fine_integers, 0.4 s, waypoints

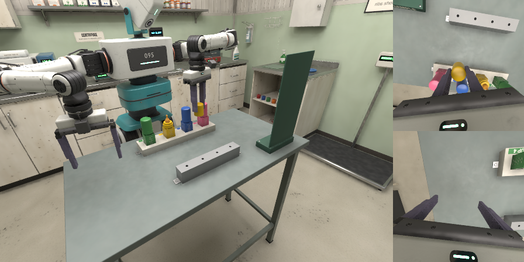R 401 -375 109, 0 0 -100, 33 95 0, 128. L 421 66 174, 0 0 -100, 16 -99 0, 41. Base. Camera 1004 -437 485, -67 56 -49, 65 76 -3
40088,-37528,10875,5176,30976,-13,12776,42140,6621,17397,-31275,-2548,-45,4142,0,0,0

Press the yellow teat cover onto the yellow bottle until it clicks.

40090,-37536,10870,5174,30972,-6,12776,36991,151,23450,-31329,-2542,63,3148,-2,0,-1
